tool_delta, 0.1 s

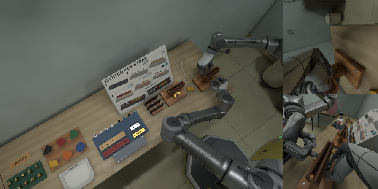R 415 1064 555, 27 92 -28, -83 8 -54, 14, tips 15 27 134, 17 66 135, 7 49 67, -11 47 60. L 438 1046 499, -48 47 74, -87 -18 -45, 0, tips 23 -48 87, 19 -51 134, 7 -47 80, -11 -44 71. Base. Camera 1135, 0 93 36, 100 0 0

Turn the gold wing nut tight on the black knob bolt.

R500499500500500500486t496518495i503484494m500500500r500499500 L496471502500500500500t500500500i500499500m500501500r500500500 B500500500
